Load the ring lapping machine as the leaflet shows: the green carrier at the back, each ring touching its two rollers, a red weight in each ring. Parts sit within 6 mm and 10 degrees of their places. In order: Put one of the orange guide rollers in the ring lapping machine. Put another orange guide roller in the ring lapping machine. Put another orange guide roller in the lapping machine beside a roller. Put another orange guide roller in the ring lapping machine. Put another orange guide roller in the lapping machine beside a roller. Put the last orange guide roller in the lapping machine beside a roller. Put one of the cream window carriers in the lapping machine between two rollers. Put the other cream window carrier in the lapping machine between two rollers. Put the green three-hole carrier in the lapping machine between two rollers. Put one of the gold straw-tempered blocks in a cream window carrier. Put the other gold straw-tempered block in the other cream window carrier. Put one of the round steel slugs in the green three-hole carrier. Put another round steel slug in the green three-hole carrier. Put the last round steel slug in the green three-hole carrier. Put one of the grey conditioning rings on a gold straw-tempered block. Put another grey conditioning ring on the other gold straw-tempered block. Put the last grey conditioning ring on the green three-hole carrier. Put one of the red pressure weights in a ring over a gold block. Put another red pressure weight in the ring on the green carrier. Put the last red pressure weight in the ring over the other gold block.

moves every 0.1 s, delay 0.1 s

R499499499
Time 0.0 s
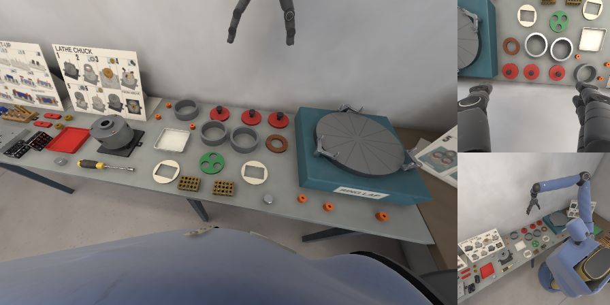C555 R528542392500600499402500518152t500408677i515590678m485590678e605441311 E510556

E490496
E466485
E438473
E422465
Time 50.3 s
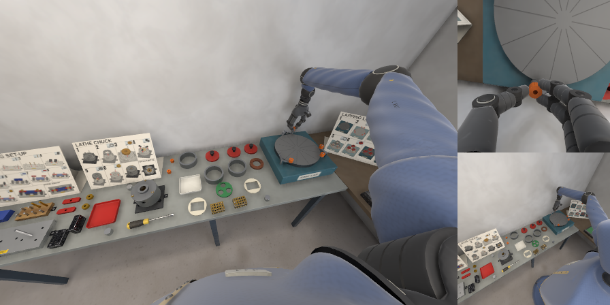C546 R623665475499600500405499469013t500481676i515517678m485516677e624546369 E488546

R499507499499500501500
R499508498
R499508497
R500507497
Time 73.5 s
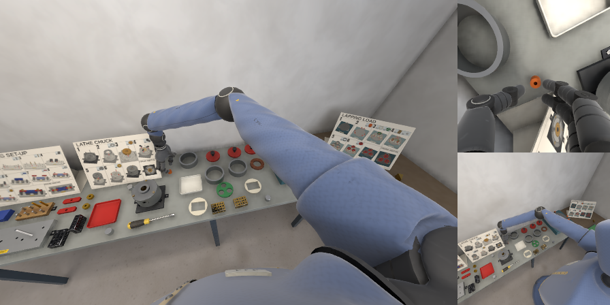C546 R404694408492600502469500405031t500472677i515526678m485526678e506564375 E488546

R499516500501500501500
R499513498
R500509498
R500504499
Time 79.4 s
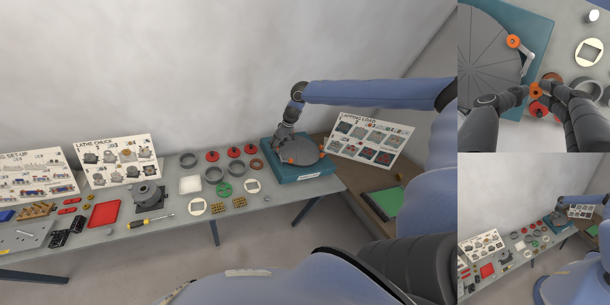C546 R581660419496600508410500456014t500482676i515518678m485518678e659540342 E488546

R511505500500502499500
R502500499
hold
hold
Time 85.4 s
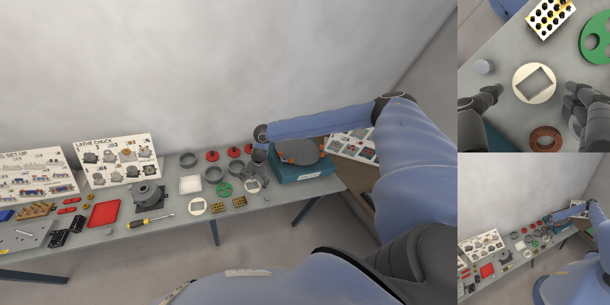C546 R541695379500600500413500550116t500430677i515569678m485568678e636562362 E488546

R500517499e500509499
R499513499e499506500
R499509499e501505499
R499504499
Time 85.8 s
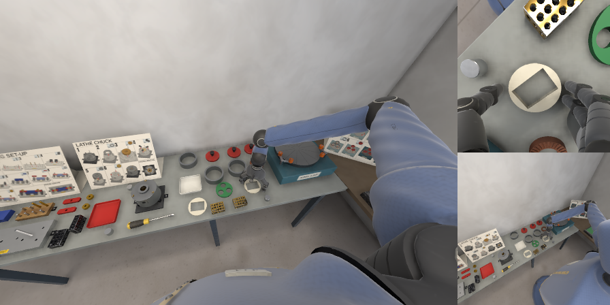C546 R541703379500600499413500550116t500430677i515569678m485568678e635566362 E488546

hold
Rm500501500
hold
Rt500507500i500495500m500496500
Rt500512500i500487500m500488500
Rt500504500i500498500m500498500
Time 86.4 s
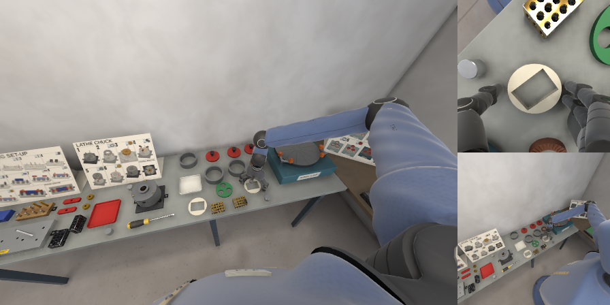C546 R541704379500600500413500550116t500430677i515569678m485568678e635567362 E488546

Rt500506501i500496501m500496501
Rt500508501i500495501m500495501
hold
hold
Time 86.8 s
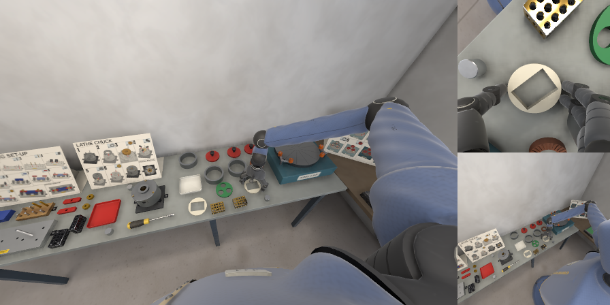C546 R541703379500600500413500550102t500438677i515562678m485563678e635566362 E488546

Rt500507500i500494500m500494500
Rm500494500
Ri500493500m500494500
hold
Rt500508500i500493500m500494500
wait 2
R500492498500499500500
R501482499500496500500
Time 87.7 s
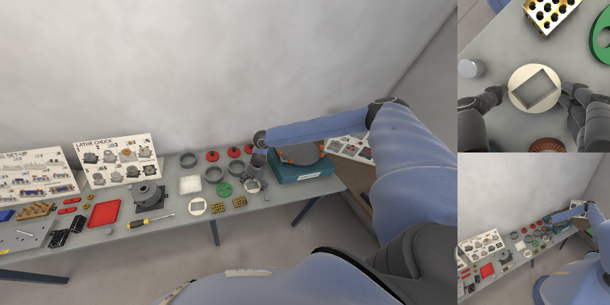C546 R541703379500600500413500550098t500440677i515561678m485561678e635566362 E488546

R503470501500492500500
R508461503500488499500e512476495
R516456507500484499500e519472490
R523456512500482500500e522473485
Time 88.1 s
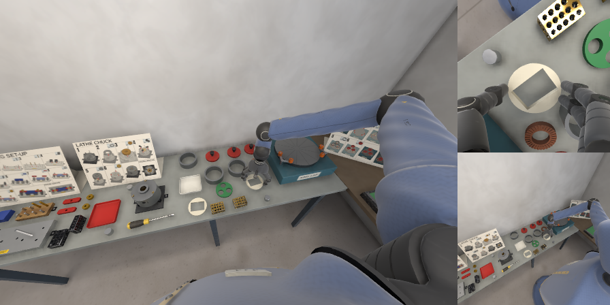C546 R544690380500600500407500536098t500440677i515561678m485560678e639560360 E488546

R531460516500482499500i500492500m500493500e526476481
R535465518500482499500e525479480
R538470519500482499500e525482478
R540473520500483499500e525485477
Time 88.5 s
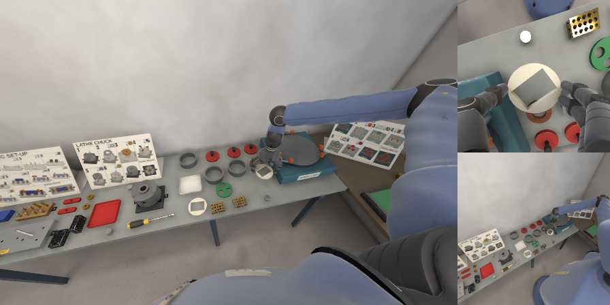C546 R558673388499600500400499509098t500439677i515560678m485560678e650548352 E488546

R541475521500483499500e524487477
R542478522500482499500
R543482522500482499500
R544484522500483499500
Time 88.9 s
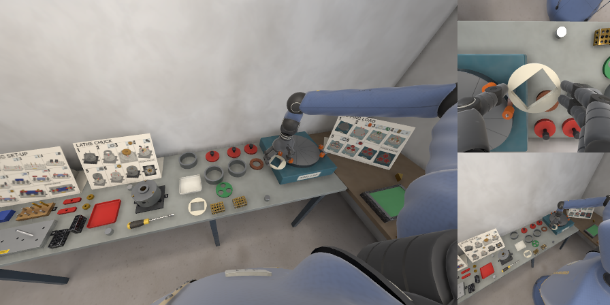C546 R577664398499600500402499481098t500439677i515560678m485560678e660543342 E488546

R544486523500483499500
R544488523500482499500e512494486
R545489523501482499500e510494487
R545491523501482499500e507496490
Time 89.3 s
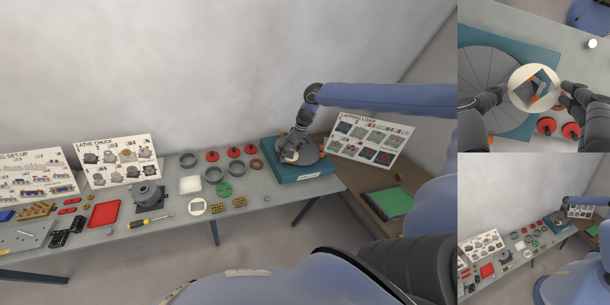C546 R597659408499600500410499455098t500439677i515560678m485560678e667541334 E488546

R546494523500482499500
R545495523501483499500
R545499523501483499500
R544502523501482499500
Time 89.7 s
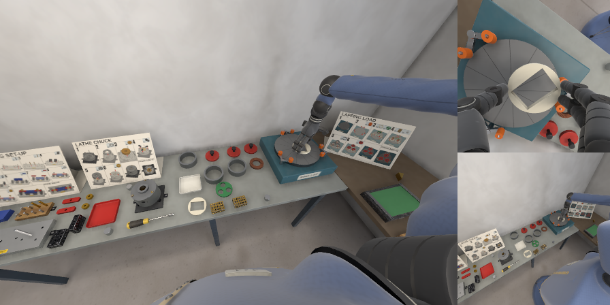C546 R618656419499600500426499433098t500439677i515560678m485560678e670538329 E488546

R543507522501482498500e496500506
R539511520501484498500e494500508
R528513515501487499500
R518513510501491499500
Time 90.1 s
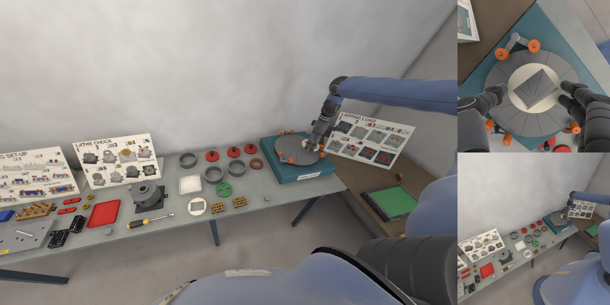C546 R636661429499600499445499416098t500439677i515560678m485560678e669538331 E488546

R509507504501495499500
hold
hold
hold
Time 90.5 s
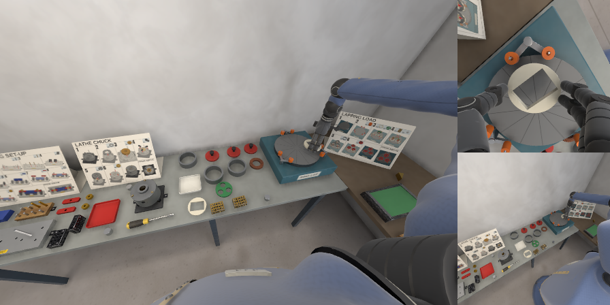C546 R640664430500600500451500413098t500439677i515560678m485560678e668539332 E488546

R498507499
R497517500
R498520500500501500500
R498518500
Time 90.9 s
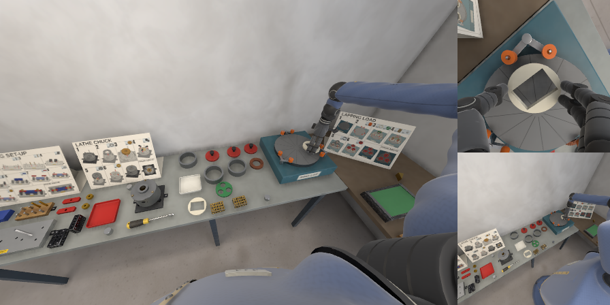C546 R639669431500600500451500413098t500439677i515560678m485560678e667541333 E488546

R499514499
R499509498
R499503498501500500500
hold
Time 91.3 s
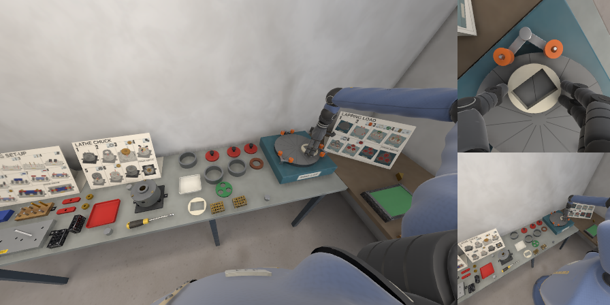C546 R639675431500600500451500413098t500439677i515560678m485559678e666544335 E488546

hold
Rt500505500i500497500m500497500
R499498499t500501500i500500501m500499500
Rt500498500i500502500m500502500
Rt500497500i500503500m500503500
Rt500496500i500504500m500504500
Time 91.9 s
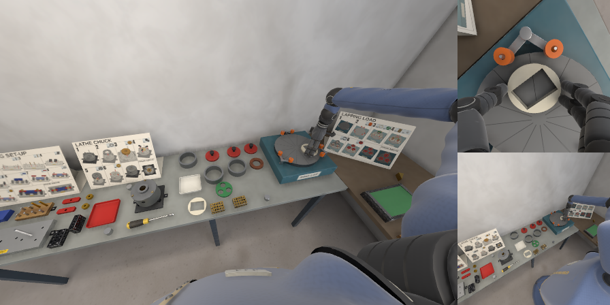C546 R639675431500600500451500413100t500438677i515561678m485560678e666544335 E488546

Rt500493500i500507500m500507500
Rt500495500i500507500
Ri500506500
Rm500501500
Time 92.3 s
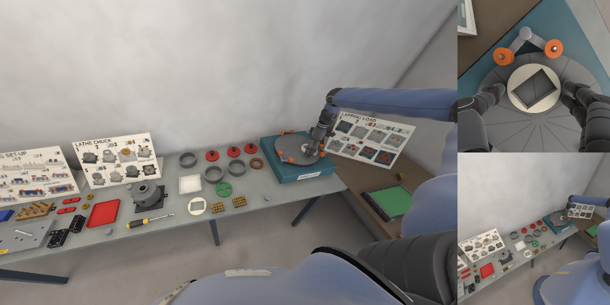C546 R639675431500600500451500413112t500432677i515567678m485567678e666544334 E488546

R499497498t500498500i500503500m500502500
R500491498
R499483498500500500500i500501500
R494477496i500499500e500492500
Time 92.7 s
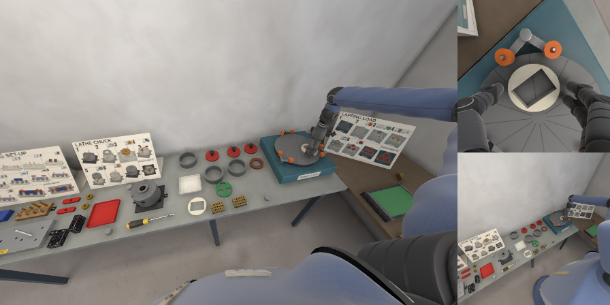C546 R639673431500600500450500413117t500430677i515571678m485569678e666543334 E488546

R487474493i500498500e501490499
R474476487e500492499
R462481481499501500500
R456485478
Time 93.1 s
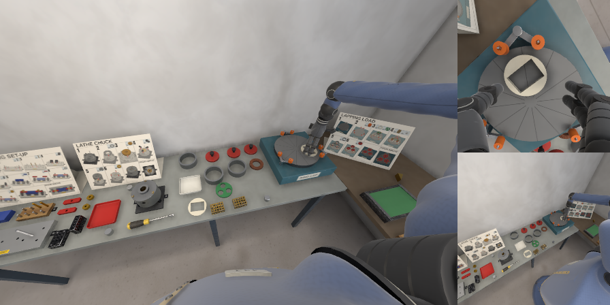C546 R631664427500600501450500413117t500430677i515569678m485569678e668539332 E488546

R453489478500501500500
R452495476
R452496476499501500500e492498510
R452498477e492497511
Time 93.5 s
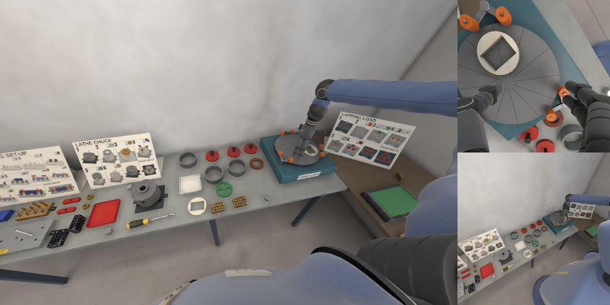C546 R611660417501600501449501414117t500430677i515569678m485569678e668539332 E488546

R451499477e491500512
R451501476499501501500e488502514
R452503476e487502515
R452503477e485502517
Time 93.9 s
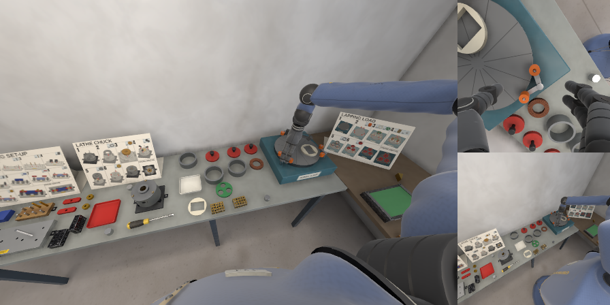C546 R590661408501600500448500415117t500430677i515569678m485569678e664538337 E488546

R452502477500501501500e483503518
R452504476e483504518
R452505476e480504520
R452505476500501500500e477505522
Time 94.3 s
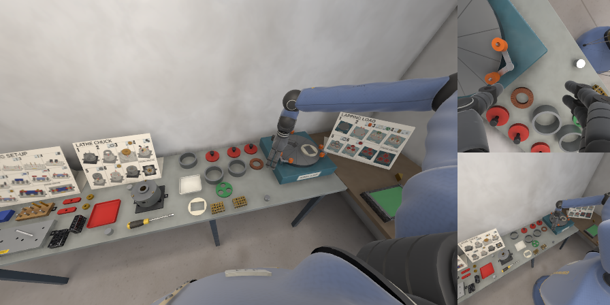C546 R569664398500600500447500415117t500430677i515569678m485569678e656539345 E488546

R452505477e475504523
R452505477e473505523
R452506477499501501500e471507523
R452508476e469509523
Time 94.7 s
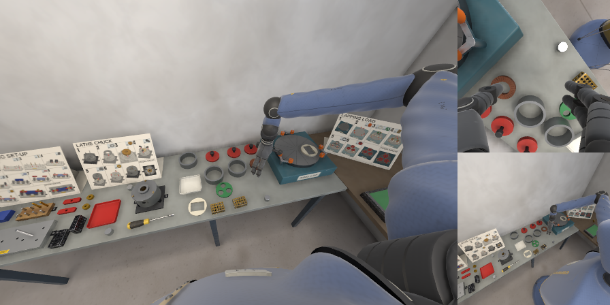C546 R548667388501600500446501416117t500430677i515569678m485569678e644540357 E488546

R452507477e467508523
R453508476e463508523
R453508477500501500500
R453508477
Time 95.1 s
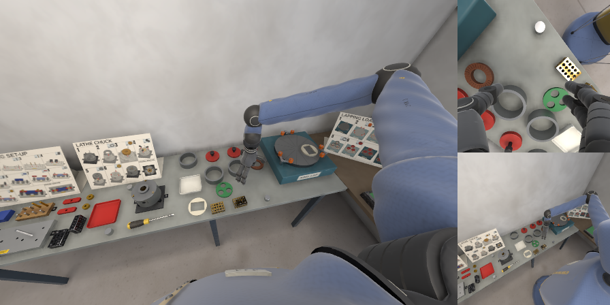C546 R527671378501600500445500417117t500430677i515569678m485569678e627543368 E488546

R453509476500501501500
R453509477e459511518
R453510476
R453510477
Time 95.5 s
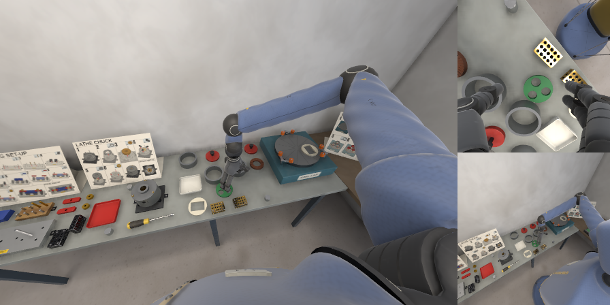C546 R507675369500600500443500418117t500430677i515569678m485569678e607547377 E488546

R453511477500501500500
R454513477e452514511
R454513477500501501500
R454514477
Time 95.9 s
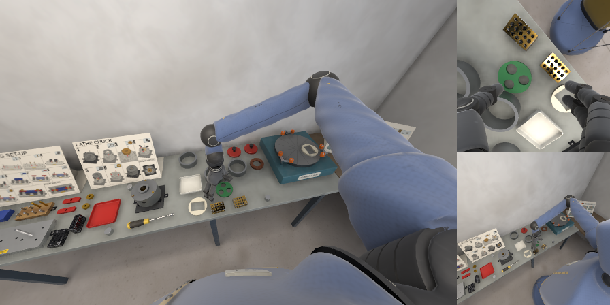C546 R487681359501600500443500418117t500430677i515569678m485569678e584554384 E488546

R455516477
R456516479500501501500e454518501
R460517480
R469515484
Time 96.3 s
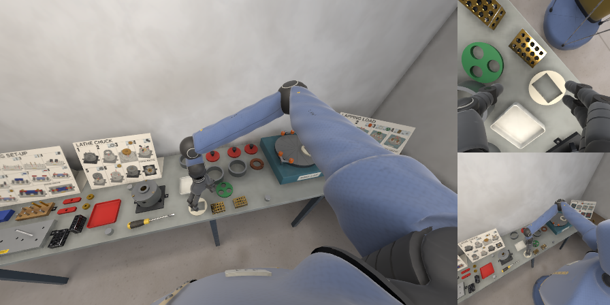C546 R468689350500600500441500419117t500430677i515569678m485569678e562562386 E488546

R479513489
R490506495
R497501497
R500499498
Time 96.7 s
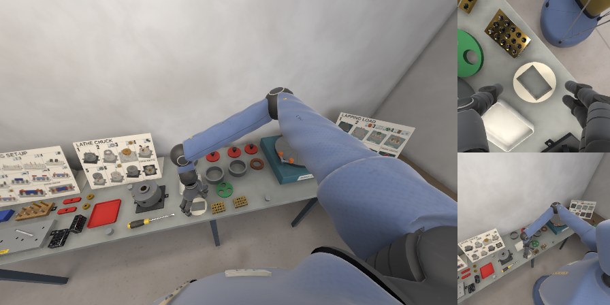C546 R460694346500600500441500419117t500430677i515569678m485569678e552568385 E488546

hold
R499499499
hold
hold
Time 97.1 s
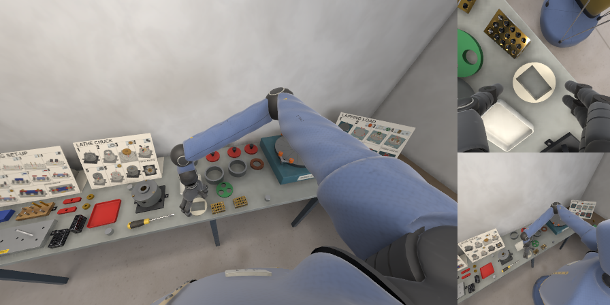C546 R460694346500600500441500419117t500430677i515569678m485569678e552568385 E488546

R499500500
hold
hold
hold
R499507498
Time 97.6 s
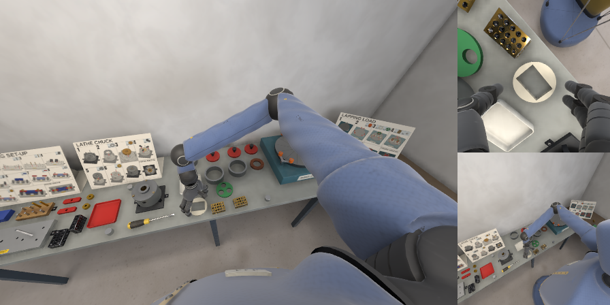C546 R460694347500600500441500419117t500430677i515569678m485569678e552568385 E488546

R499515498501501499500
R500518498
R500516499
R500513499
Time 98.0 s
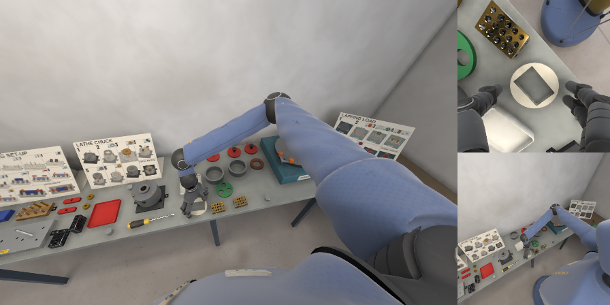C546 R460701346501600500441501419117t500430677i515569678m485569678e551572384 E488546

R499509499
R499504499
hold
hold
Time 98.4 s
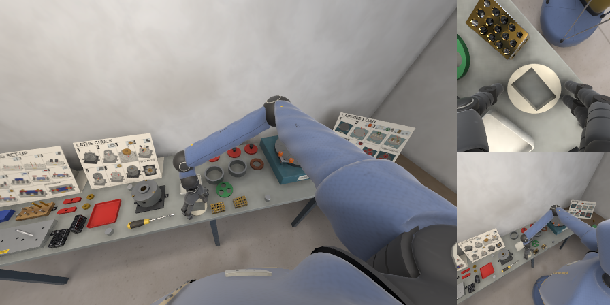C546 R460704346500600500441500419117t500430677i515569678m485569678e551575384 E488546

Rt500504499i500495500m500495500
Rt500511499i500488500m500488500
hold
Rt500499501i500498501m500498501
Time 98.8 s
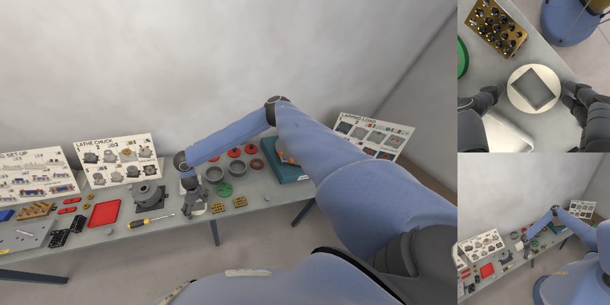C546 R460704346500600499441499419106t500436676i515565677m485564677e551575384 E488546

Rt500501501i500497501m500497501
Rt500504501i500495501m500495501
Rt500508500i500493500m500493500
Rt500507500i500492500m500492500
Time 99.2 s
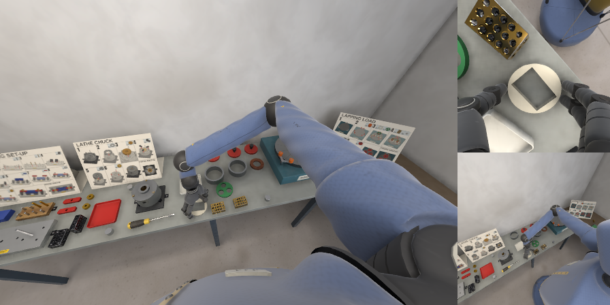C546 R460704346500600499441499419102t500438677i515562678m485562678e551575384 E488546

Rt500507500i500492500m500492500
Ri500492501
Rt500507500m500492501
R500500500i500492501
R500493500501501499500t500507500i500491501
R501484500501503499500e501487503
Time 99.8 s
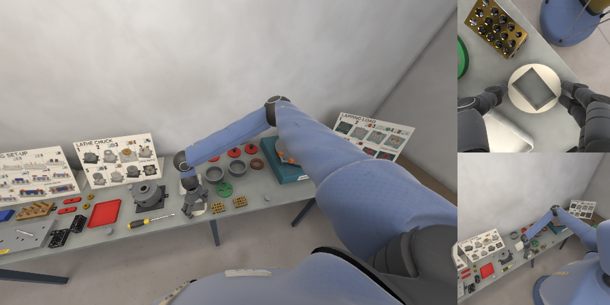C546 R460703346500600499441499419099t500439677i515561678m485560678e551575384 E488546

R505472502501506500500e507479504
R511463504501508500500e512464506
R521461509500510499500e518455506
R529463514500512499500e531461504
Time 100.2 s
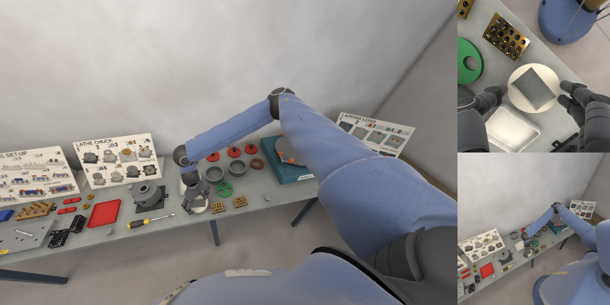C546 R463693347500600501434500425098t500438677i515559678m485559678e554565385 E488546

R535467517500512500500e544471501
R539471520500512500500t500509500i500494500m500494500e549477498
R542475521499513499500
R543478522499513499500
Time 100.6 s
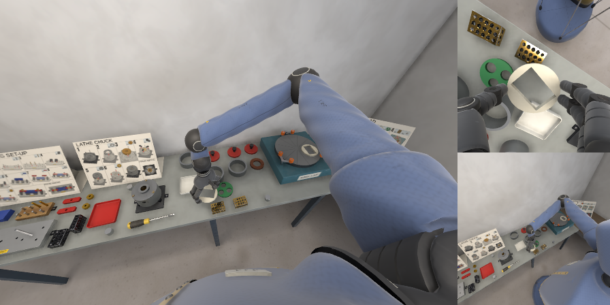C546 R478678355500600501422501438098t500438677i515559678m485559678e571550386 E488546

R544481522500512499500
R544483523500512500500
R544485522500512500500e553488485
R545486523500513499500e548486484
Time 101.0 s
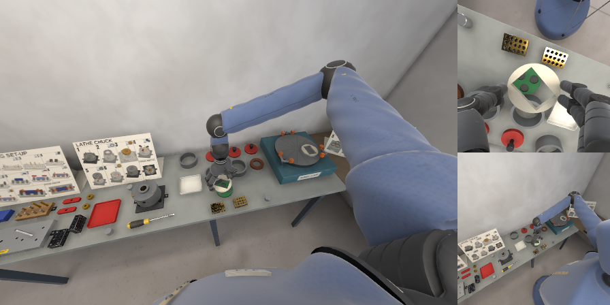C546 R497670365500600500411500454098t500439677i515559678m485559678e595545381 E488546

R545487523500513499500e547488482
R545489523500512499500
R546490524501512500500
R546490524501513500500
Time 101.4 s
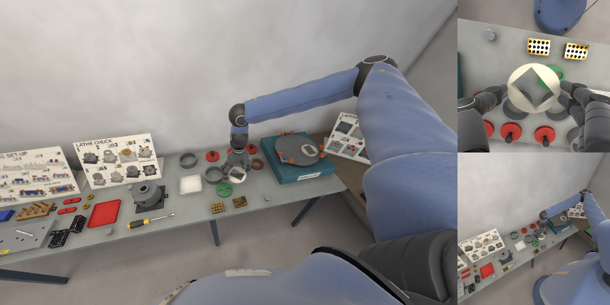C546 R517665376500600500404500472098t500439677i515559678m485559678e616540373 E488546

R546491523500513499500e540496477
R546492523500512499500e536496477
R545493523501512499500e537497476
R546493523501512500500e534499475
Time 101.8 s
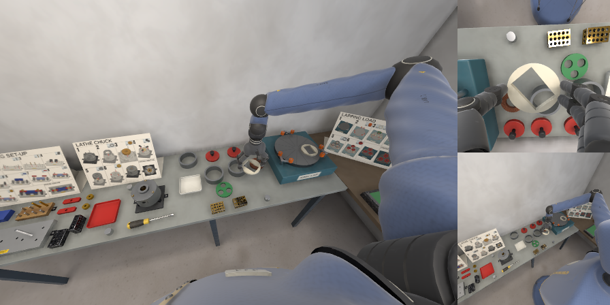C546 R538661387500600500400500491098t500439677i515559678m485559678e635538363 E488546

R546494524500512500500e531501476
R546495523500513499500e528502478
R546496523501513499500e525502479
R546497523501512499500e524503479
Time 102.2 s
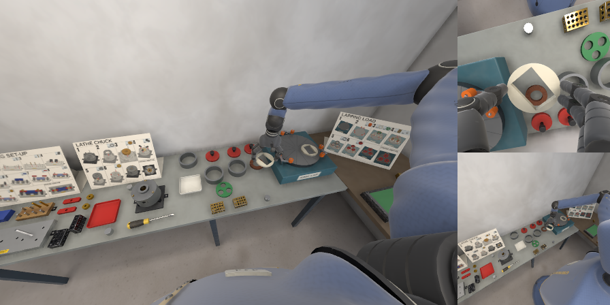C546 R559660398500600500401500510098t500439677i515559678m485559678e649538352 E488546

R546497524500512500500e520503481
R546498524500513500500e517502483
R546500523501513499500
R546500523501512499500
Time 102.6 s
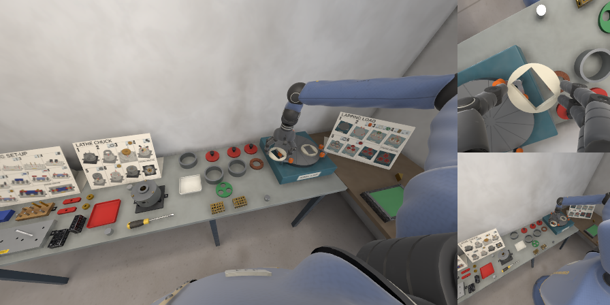C546 R580659409500600500404500529098t500439677i515559678m485559678e658538343 E488546

R544502523501512499500
R541504521501511500500e506504493
R533506516501509500500
R524505512501507499500
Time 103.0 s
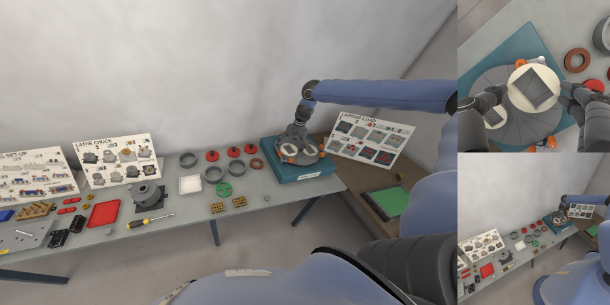C546 R599661419500600500411500546098t500439677i515559678m485559678e663539338 E488546

R512503505
hold
hold
hold
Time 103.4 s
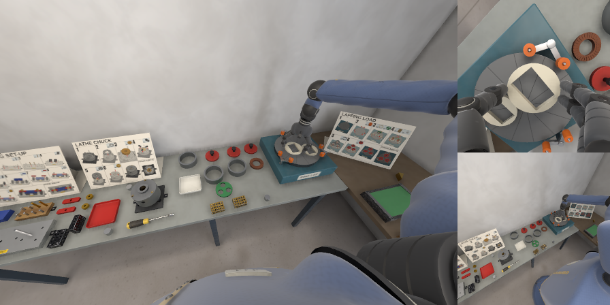C546 R606663422500600501414500551098t500439677i515559678m485559678e663540337 E488546

R499498499500501500500
hold
R499503500
R498512501
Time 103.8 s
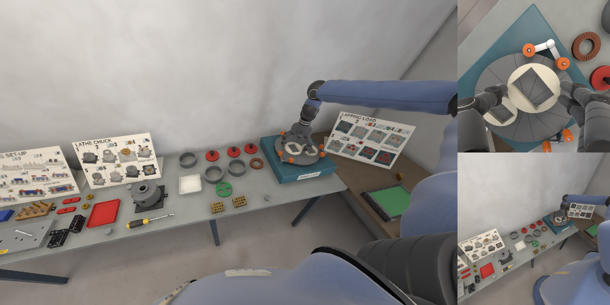C546 R606663422500600501415500552098t500439677i515559678m485559678e663540338 E488546

R497519501
R498521501500500500500
R499519500
R499514499e495505505
